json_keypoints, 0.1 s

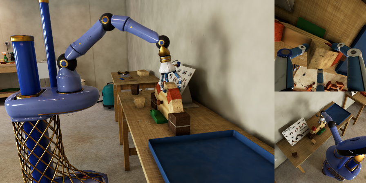R 626 -208 197, 17 -5 -98, -10 -99 3, 70, tips 0 -43 146, 38 21 147, -37 21 146. Base. Camera 253 -1242 453, 17 96 -24, 98 -18 -3
{"arm": {"points": [605.6, -202.3, 315.0, 629.9, -163.4, 195.4, 621.1, -252.8, 198.3], "thumb": [0.0, -42.8, 146.4], "index": [37.8, 21.2, 146.5], "middle": [-37.1, 21.2, 145.9]}, "base": [0.0, 0.0, 0.000]}

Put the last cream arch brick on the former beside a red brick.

{"arm": {"points": [605.6, -200.9, 320.8, 630.3, -157.8, 201.0, 620.7, -255.6, 204.2], "thumb": [0.0, -49.2, 146.4], "index": [42.3, 24.7, 146.5], "middle": [-42.6, 24.7, 146.9]}}
